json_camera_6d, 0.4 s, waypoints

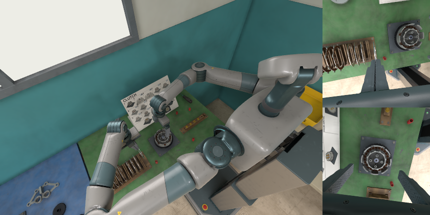R 4 134 977, 7 60 80, 55 64 -53, 122. L -145 230 861, 18 53 83, 80 -56 19, 1. Base. Camera 1065, -8 -60 -80
{"right": {"position": [0.004, 0.134, 0.977], "rotation": [0.831, -0.478, 0.285, 0.551, 0.641, -0.534], "gripper": 0.122}, "left": {"position": [-0.145, 0.230, 0.861], "rotation": [-0.568, -0.632, 0.528, 0.804, -0.563, 0.191], "gripper": 0.001}, "base": [0.000, 0.000, 0.000]}

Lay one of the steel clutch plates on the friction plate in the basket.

{"right": {"position": [0.000, 0.099, 0.930], "rotation": [0.836, -0.473, 0.278, 0.543, 0.645, -0.537], "gripper": 0.122}, "left": {"position": [-0.108, 0.196, 0.887], "rotation": [-0.553, -0.639, 0.534, 0.621, -0.744, -0.247], "gripper": 0.000}, "base": [0.000, 0.000, -0.001]}
